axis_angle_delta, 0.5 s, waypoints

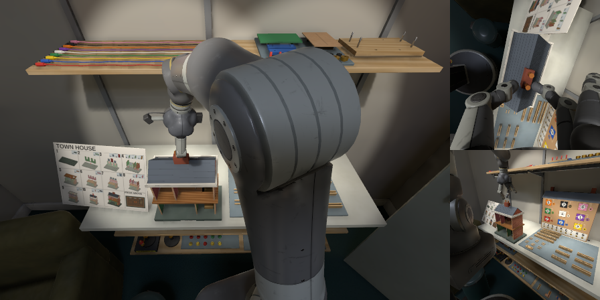R 568 128 389, 16 16 -98, 99 -8 14, 25, tips 0 -25 176, 30 119 162, 0 24 178, -30 121 160. Base. Camera 19 132 889, 68 -21 -70, -30 -96 0

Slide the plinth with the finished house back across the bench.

position: -4.5 5.6 -2.0; rotation: -0.38 0.12 0.92 21.4; gripper: 10.9; thumb: 0.0 -4.2 0.0; index: 0.0 0.6 -0.5; middle: 0.0 4.2 0.0; ring: 0.0 0.4 -0.3
base: 0.0 0.0 0.0
